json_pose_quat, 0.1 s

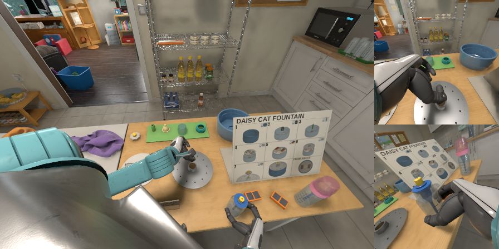R 348 17 55, 41 80 -44, 89 -45 0, 53, tips 16 11 124, 21 79 125, 5 79 125. L 391 264 129, 52 -34 -78, -54 -84 1, 19, tips 17 -23 106, 17 -71 107, 6 -43 74. Base. Head 40 45. Camera 112 52 642, 54 45 -71, 64 -76 0
{"right": {"position": [0.348, 0.017, 0.055], "rotation": [0.277, -0.723, -0.443, -0.452], "gripper": 0.053, "thumb": [0.016, 0.011, 0.124], "index": [0.021, 0.079, 0.125], "middle": [0.005, 0.079, 0.125]}, "left": {"position": [0.391, 0.264, 0.129], "rotation": [0.096, 0.906, -0.263, 0.316], "gripper": 0.019, "thumb": [0.017, -0.023, 0.106], "index": [0.017, -0.071, 0.107], "middle": [0.006, -0.043, 0.074]}, "base": [0.000, 0.000, 0.000], "head": [0.701, 0.788]}

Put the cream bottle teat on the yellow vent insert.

{"right": {"gripper": 0.038, "thumb": [0.016, 0.020, 0.123], "index": [0.021, 0.074, 0.125], "middle": [0.005, 0.075, 0.124]}, "left": {"position": [0.400, 0.316, 0.122], "rotation": [0.076, 0.918, -0.216, 0.323], "index": [0.017, -0.071, 0.108]}}
